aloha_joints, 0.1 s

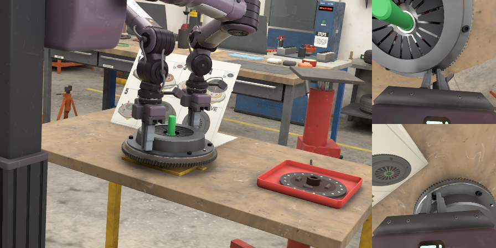R joints 75 19 -99 69 -72 -8 -11, 530 -100 872, 0 0 -100, -50 -87 0, 12. L joints 84 -12 -118 94 -63 -7 -15, 290 -100 871, 0 0 -100, -50 -87 0, 12. Torso joints 823. Base. Camera -868 -918 1296, 83 50 -24, 53 -84 9
[1.474, -0.211, -2.067, 1.632, -1.102, -0.123, -0.254, 0.11, 1.315, 0.338, -1.728, 1.199, -1.255, -0.141, -0.193, 0.11, 0.823, 0.000, 0.000, 0.000]

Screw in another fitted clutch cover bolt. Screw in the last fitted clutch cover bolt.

[1.468, -0.205, -2.061, 1.632, -1.111, -0.128, -0.468, 0.24, 1.292, 0.342, -1.686, 1.189, -1.274, -0.169, -0.004, 0.24, 0.823, 0.000, 0.000, 0.000]
